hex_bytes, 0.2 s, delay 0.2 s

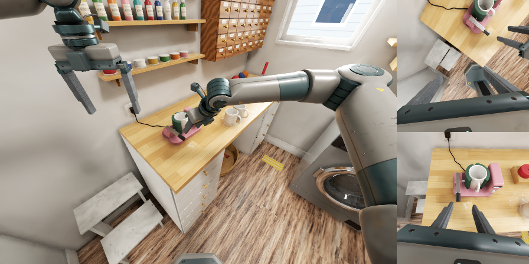R -30 391 477, -35 84 40, 79 4 61, 58. L -258 213 351, 0 100 0, 100 0 3, 128. Camera 564, 0 66 75, 100 0 0

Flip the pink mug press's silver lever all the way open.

7F67EA8318078287D08C3800800800800800800000
